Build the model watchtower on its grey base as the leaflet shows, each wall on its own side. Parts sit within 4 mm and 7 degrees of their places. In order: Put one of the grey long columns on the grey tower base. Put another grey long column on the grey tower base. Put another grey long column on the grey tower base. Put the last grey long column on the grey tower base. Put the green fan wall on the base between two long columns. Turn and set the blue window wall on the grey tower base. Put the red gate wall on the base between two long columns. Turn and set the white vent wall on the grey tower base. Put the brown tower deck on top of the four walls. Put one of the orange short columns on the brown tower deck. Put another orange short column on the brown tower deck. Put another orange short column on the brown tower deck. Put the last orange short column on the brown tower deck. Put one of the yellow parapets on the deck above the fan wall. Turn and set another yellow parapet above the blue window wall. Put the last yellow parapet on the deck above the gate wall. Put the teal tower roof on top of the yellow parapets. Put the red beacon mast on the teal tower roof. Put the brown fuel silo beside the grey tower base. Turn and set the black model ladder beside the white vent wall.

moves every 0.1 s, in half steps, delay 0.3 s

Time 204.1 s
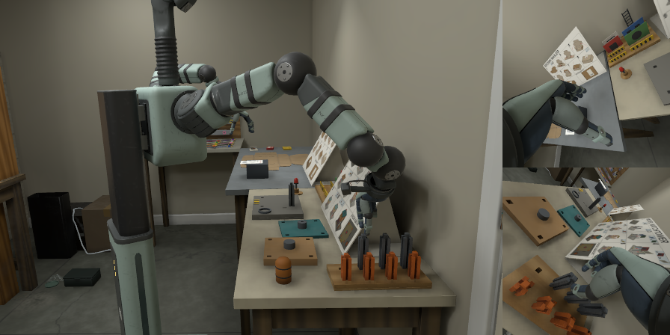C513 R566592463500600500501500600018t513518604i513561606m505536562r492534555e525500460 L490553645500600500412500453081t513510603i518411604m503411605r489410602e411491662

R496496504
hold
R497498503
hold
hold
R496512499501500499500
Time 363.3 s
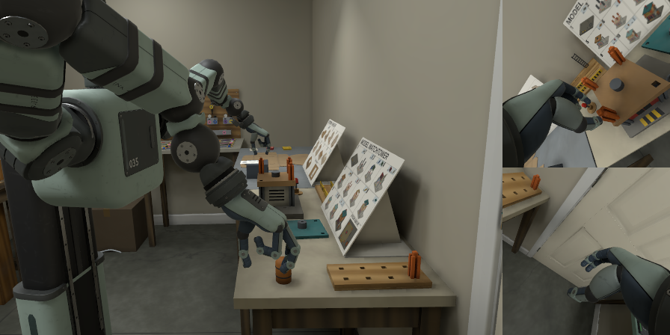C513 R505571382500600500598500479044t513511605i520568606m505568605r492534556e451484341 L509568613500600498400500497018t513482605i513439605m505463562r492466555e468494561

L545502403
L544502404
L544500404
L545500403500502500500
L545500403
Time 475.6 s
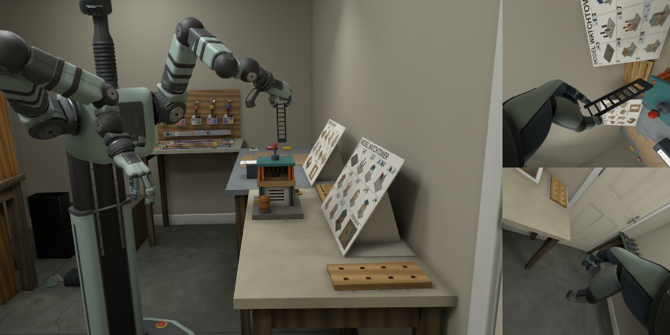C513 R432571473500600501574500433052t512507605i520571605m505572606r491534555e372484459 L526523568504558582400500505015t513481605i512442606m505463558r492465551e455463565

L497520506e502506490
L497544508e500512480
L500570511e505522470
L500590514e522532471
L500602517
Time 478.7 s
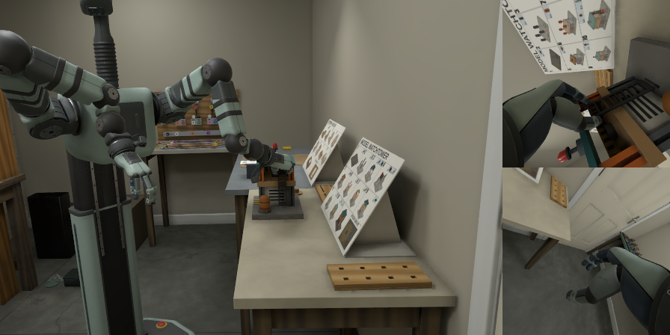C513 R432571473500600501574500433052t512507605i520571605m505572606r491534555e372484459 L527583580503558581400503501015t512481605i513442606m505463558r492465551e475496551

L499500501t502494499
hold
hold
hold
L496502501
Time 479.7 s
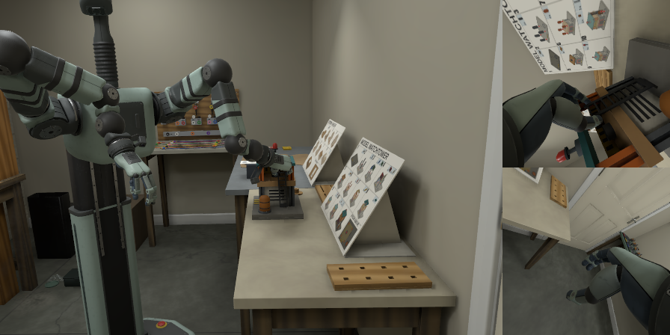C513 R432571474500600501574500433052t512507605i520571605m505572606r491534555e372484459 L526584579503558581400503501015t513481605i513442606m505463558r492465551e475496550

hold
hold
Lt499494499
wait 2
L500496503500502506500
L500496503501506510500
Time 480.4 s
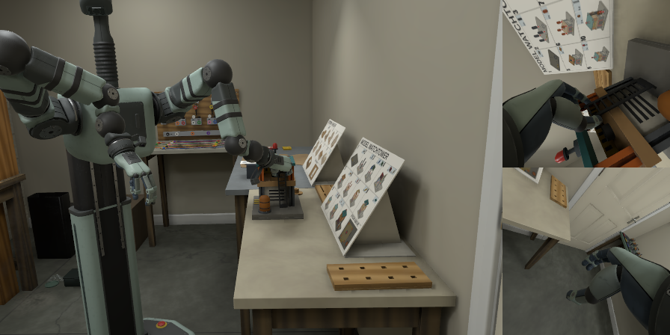C513 R432571473500600501574500433052t512507605i520571605m505572606r491534555e372484459 L526584579503558581400503501015t513481605i513442606m505463558r492465551e475497550

hold
hold
hold
hold
hold
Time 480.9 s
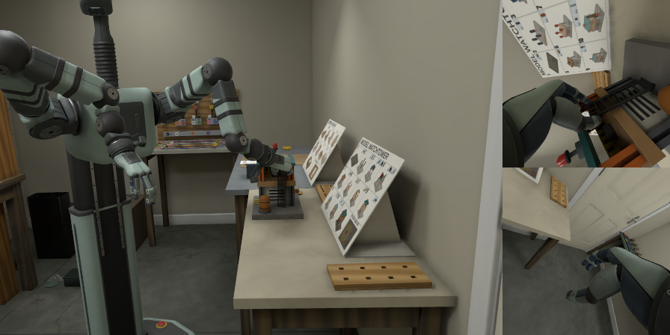C513 R432571473500600501574500433052t512507605i520571605m505572606r491534555e372484459 L527584579502558582400498504015t512481605i513442606m505463558r492465551e475495551

hold
L501500501
L504500501
hold
hold
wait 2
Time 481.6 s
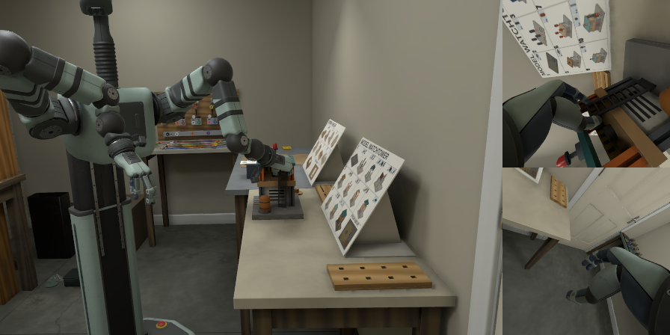C513 R432571473500600501574500433052t512507605i520571605m505572606r491534555e372484459 L527584579502558582400498504015t512481605i513442606m505463558r492465551e476495551

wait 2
L499502501t501494499
L499506501
L499508501
L499506501
hold
L499500501
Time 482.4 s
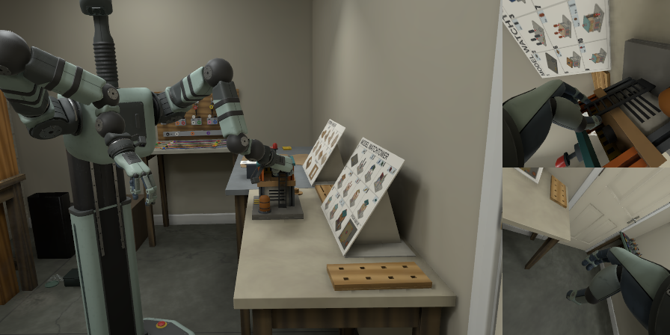C513 R432571474500600501574500433052t512507605i520571605m505572606r491534555e372484459 L527585579502558582400498504015t512481605i513442606m505463558r492465551e476496551

hold
hold
L497504503500498497500
L494510503500496494500
L496512501
L497506500
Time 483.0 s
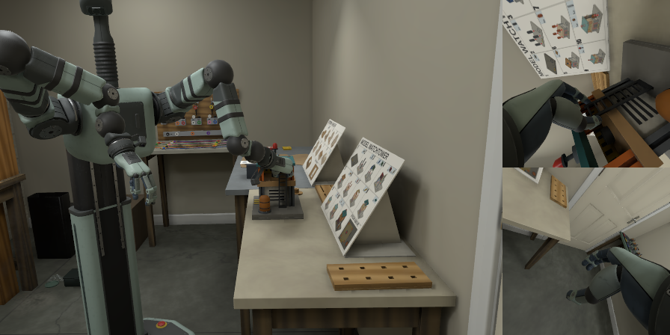C513 R432571474500600501574500433052t512507605i520571605m505572606r491534555e372484459 L527586579502558582400499504015t513481605i513442606m505463558r492465551e476497551

L499502501
hold
hold
Lt501496499i500504499
L499498501t500499500i500501500
Lt500501500i500499500
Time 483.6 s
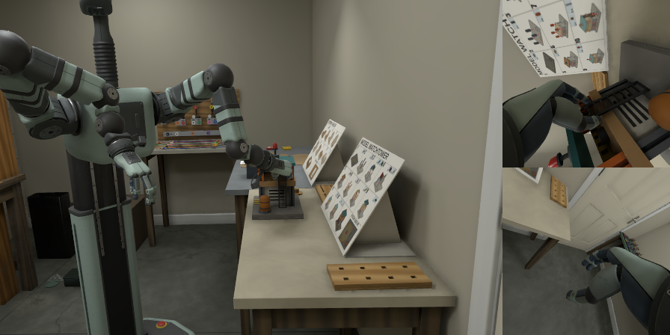C513 R432571473500600501574500433052t512507605i520571605m505572606r491534555e372484459 L527588579502558582400501502016t512481605i512441606m505463558r492465551e476500550

hold
Lt500501500i500499500
Lt500501500i500499500
Lt500503500i500497500
Lt500506500i500494500m500500501r500500501
Lt501506500i500493500m500500503r500501503
Lm500500504r500501503
Lr500501503
Lm500500502
hold
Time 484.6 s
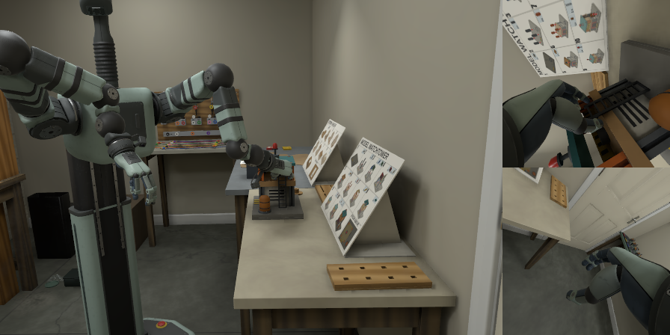C513 R432571473500600501574500433052t512507605i520571605m505572606r491534555e372484459 L527588579502558582400501502026t512488605i512434606m505464560r492466553e476500550

hold
L499498501
L499494496
L497484480
L495472463i500501500
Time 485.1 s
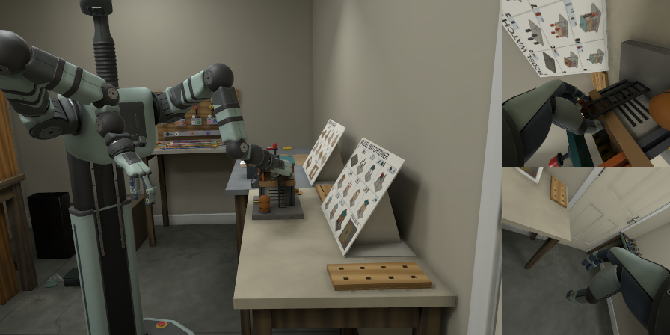C513 R432571473500600501574500433052t512507605i520571605m505572606r491534555e372484459 L527588579502558582400501502028t513489605i512432606m505464562r492466555e476500550

L487454446
L478440435
L468434433
L466436439
L472450454
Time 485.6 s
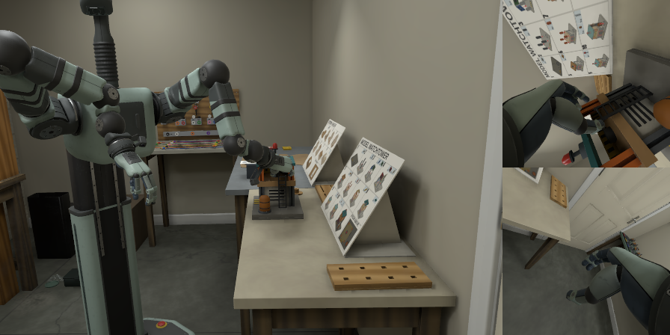C513 R432571474500600500574500433052t512507605i520571605m505572606r491534555e372484459 L526582572503558582400501503028t513489605i512433606m505464562r492466555e472496547

L482466470
L490482487
hold
L500500503
hold
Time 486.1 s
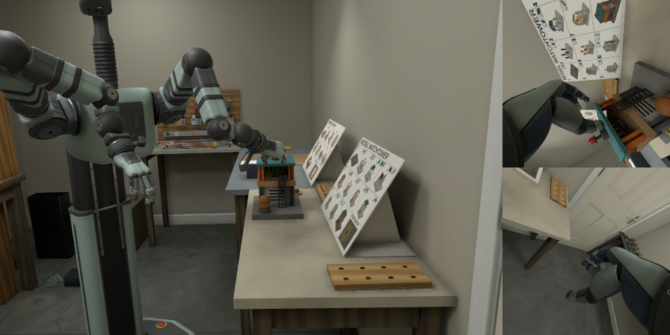C513 R432571473500600501574500433052t512507605i520571605m505572606r491534555e372484459 L519567557503558582400501503028t513489605i512433606m505464562r492466555e461488544

hold
hold
hold
hold
hold
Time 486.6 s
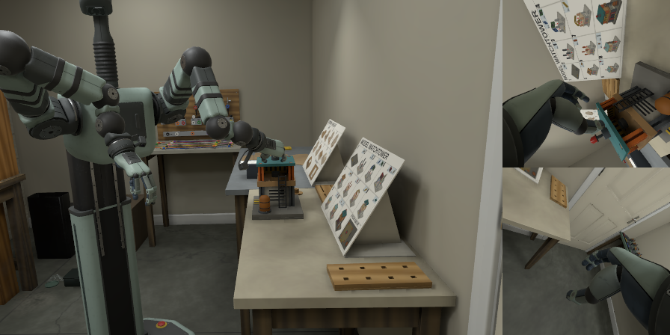C513 R432571473500600501574500433052t512507605i520571605m505572606r491534555e372484459 L519567556502558582400501502028t513489605i512433606m505464562r492466555e460488543

hold
hold
hold
hold
hold
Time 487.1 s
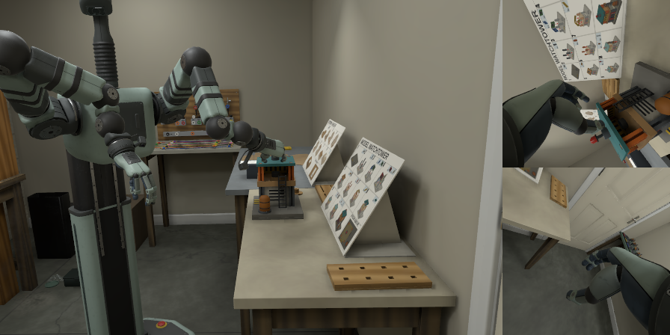C513 R432571473500600501574500433052t512507605i520571605m505572606r491534555e372484459 L519567556502558582400501502028t513489605i512433606m505464562r492466555e460488543

done
